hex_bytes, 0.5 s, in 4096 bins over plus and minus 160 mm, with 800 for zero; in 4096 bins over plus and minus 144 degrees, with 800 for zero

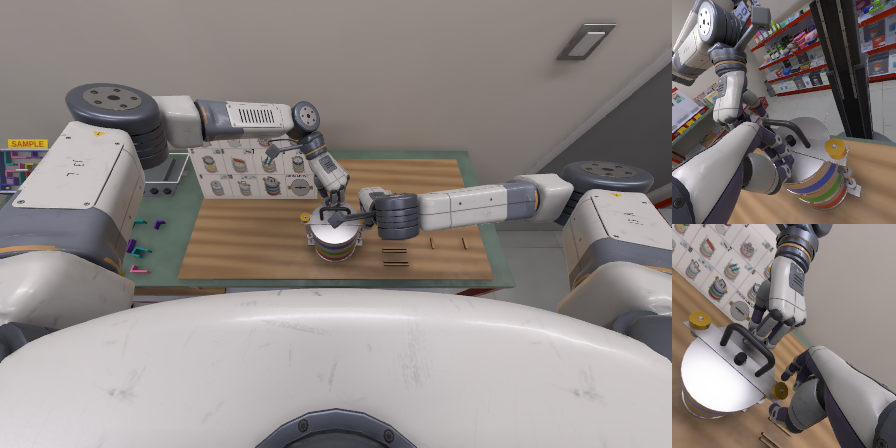R 78 526 288, 1 100 0, -12 0 99, 22, tips 15 21 124, 15 73 125, 6 44 73, -10 40 62, -22 39 57. L -18 534 335, 1 98 -21, -70 16 69, 0, tips 16 -47 120, 23 -54 124, 5 -51 121, -10 -43 56, -22 -41 51. Base. Head 0 63. Camera 718, 0 89 46, 100 0 0

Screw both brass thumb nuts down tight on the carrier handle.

8088017FC8007FE5E6C688008008008008008008008008008007FF8257FD7FE80E800800800800800800FFF800800800800800800800800800800800800800800800800800800800800
